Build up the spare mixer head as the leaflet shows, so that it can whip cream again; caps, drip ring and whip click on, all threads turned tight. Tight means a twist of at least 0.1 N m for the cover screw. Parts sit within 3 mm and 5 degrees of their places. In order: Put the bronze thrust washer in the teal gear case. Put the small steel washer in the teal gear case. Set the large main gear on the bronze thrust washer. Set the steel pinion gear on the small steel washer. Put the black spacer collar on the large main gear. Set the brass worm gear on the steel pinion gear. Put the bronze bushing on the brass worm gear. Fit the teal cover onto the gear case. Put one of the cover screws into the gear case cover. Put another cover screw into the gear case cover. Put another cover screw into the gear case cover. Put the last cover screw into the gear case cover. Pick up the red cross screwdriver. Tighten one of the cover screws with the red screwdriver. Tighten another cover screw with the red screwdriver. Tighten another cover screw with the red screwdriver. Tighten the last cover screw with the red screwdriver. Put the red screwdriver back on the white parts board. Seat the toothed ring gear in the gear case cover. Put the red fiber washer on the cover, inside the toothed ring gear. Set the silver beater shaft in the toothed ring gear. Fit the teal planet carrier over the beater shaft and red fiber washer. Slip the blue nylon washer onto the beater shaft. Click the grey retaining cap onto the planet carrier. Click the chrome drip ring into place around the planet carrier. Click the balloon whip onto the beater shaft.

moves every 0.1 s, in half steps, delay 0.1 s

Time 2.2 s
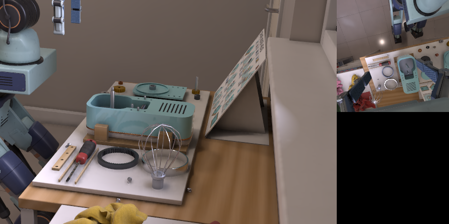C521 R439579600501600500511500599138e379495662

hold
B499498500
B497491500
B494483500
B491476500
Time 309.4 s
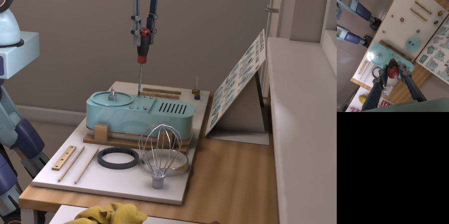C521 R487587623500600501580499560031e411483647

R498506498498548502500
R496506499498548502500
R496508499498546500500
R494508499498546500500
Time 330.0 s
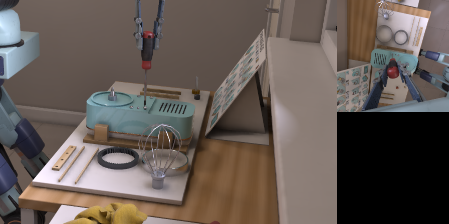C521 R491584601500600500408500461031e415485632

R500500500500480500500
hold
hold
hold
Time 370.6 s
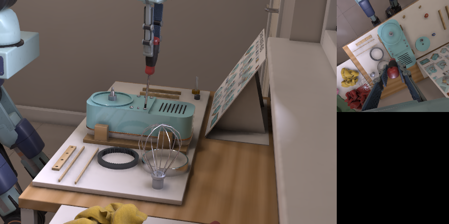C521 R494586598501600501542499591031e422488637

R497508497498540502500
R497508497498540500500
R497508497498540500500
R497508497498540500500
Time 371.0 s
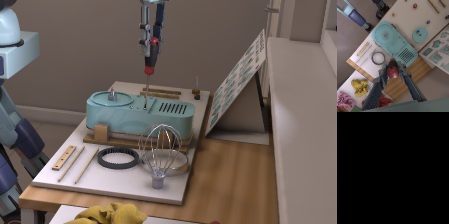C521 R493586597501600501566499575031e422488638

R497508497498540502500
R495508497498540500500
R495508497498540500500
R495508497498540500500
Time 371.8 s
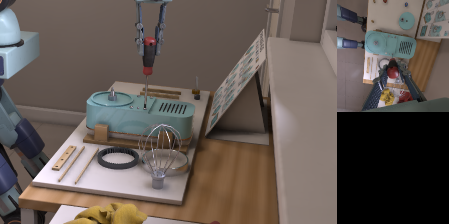C521 R492587596500600501597499525031e423488640

R496508499498540502500
R496508499498540502500
R496508499498540500500
R496508499498540500500
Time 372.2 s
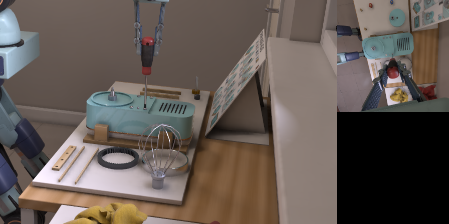C521 R491587596500600501600500495031e423488642

R496508501498538502500
R496508501498540502500
R496508501498540500500
R496508501498540500500
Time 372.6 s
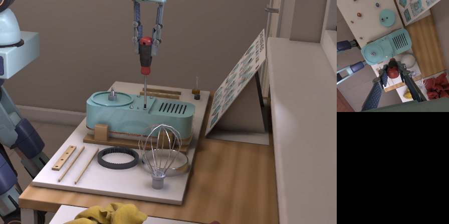C521 R490587597500600501594500467031e423488643

R496508501498540502500
R498508500498540502500
R498508502498540500500
R497508503498540500500
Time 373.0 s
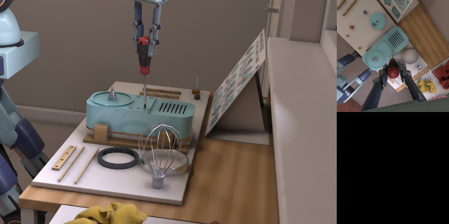C521 R489587597500600501580500440031e424488645

R498508502498540500500
R498506502498540500500
R498508502498540500500
R498508502498540500500
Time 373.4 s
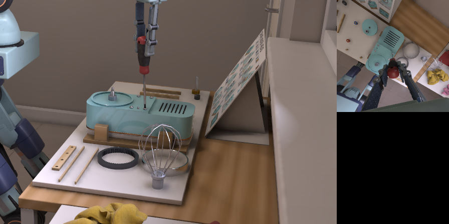C521 R489587598500600500560500420031e424489647

R500508502498540500500
R500506502498540500500
R500508502498536500500
R500508500498524500500
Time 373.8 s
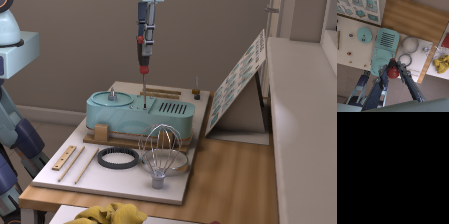C521 R489587599500600501534501406031e425489649

hold
hold
R500496498
R500486500498494500500
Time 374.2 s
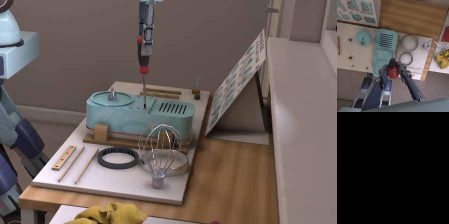C521 R489587599500600501527501404031e425489650

R500486500498458500500
R502494502500416500500
R504500499502398500500
R504500499502396500500
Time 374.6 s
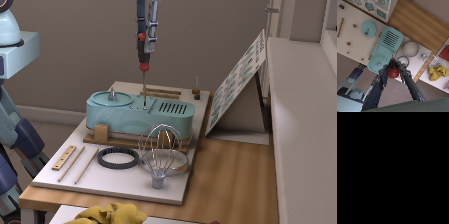C521 R489585599499600499565500424031e423488648

R504500499502398500500
R504500501502398500500
R504500501502396500500
R502498502500396500500
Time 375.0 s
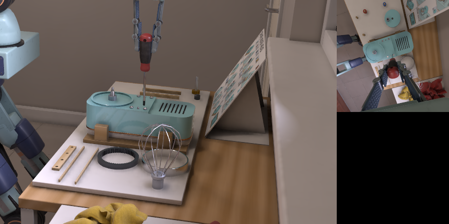C521 R490585599500600500600500492031e421487644

R502500500500396500500
R502500502502396500500
R504500501502396500500
R504500501500396500500
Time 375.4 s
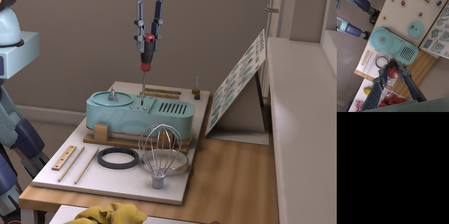C521 R491585599500600500575500566031e419486640

R504500501500398500500
R502500500502396500500
R502500500502396500500e500502492
R504500501500404500500
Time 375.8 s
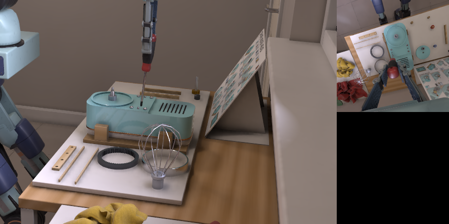C521 R491585599500600500506500600031e418486636

R502500502500440500500
R500500498500480500500
hold
hold
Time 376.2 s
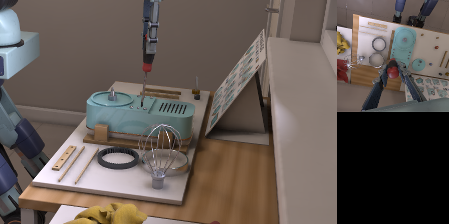C521 R492585599500600500470500595031e418486635

R502500502
R511504504
R517510504
R513516503
R504518501500502500500
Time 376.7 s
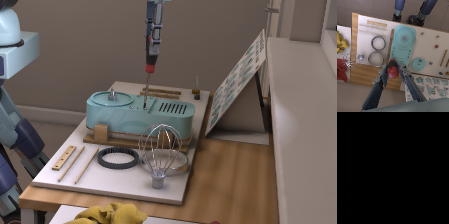C521 R494586600499600500470500596031e420487635

R502518500500516498500
R501514496500530498500
R497506495500538500500
R497506497498538502500
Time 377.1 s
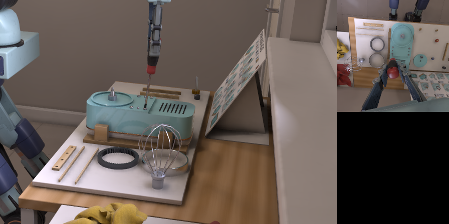C521 R495587599501600500485500599031e421488636

R497506497498538502500
R497508495498538502500
R497508495498538502500
R495508497498540502500
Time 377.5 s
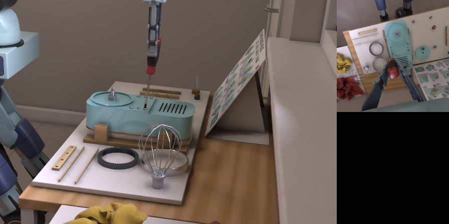C521 R495587599501600500514500599031e422488636

R495508497498540502500
R495508497500538502500
R495510497500538502500
R495510497498538502500
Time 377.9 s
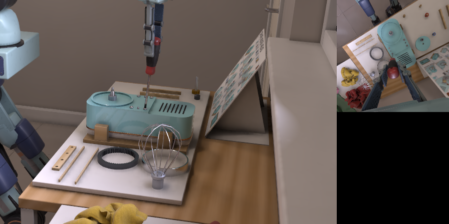C521 R494587598501600500541500591031e422488637

R495508497498540502500
R495508497500540502500
R494510499500538502500
R494510499500538502500
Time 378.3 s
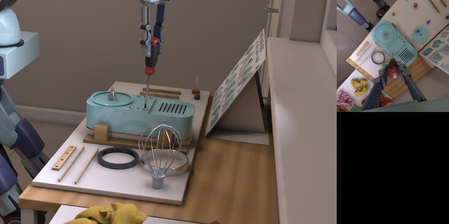C521 R494587597501600500565500576031e423488638

R494508499500540502500
R494510499500538502500
R496510501500530502500
R502500500500492500500
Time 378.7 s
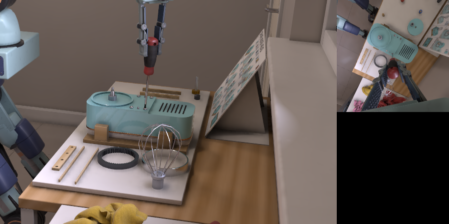C521 R493587597501600499583499556031e423488640

hold
hold
hold
hold
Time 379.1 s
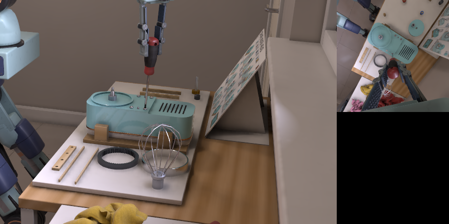C521 R493587597501600500579500561031e423488640

R500494500500498500500
R500486500500496500500
R500478500
R498476498
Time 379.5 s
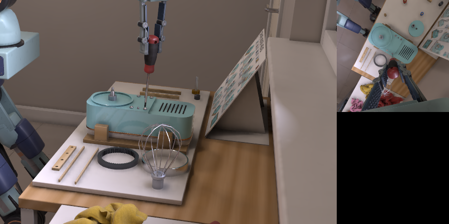C521 R493585597501600500578500562031e422488639

R488488490495506497500
R474506477490514494500
R457528463484524491500
R444544451479532488500
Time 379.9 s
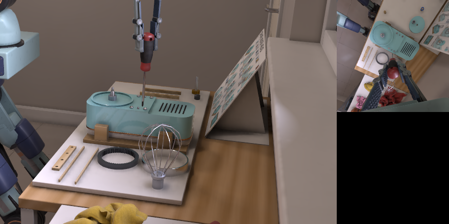C521 R489584593504600494583500556031e418486640

R436550445475538487500
R433550441473538490500
R431552442474538494500
R431552442472538494500
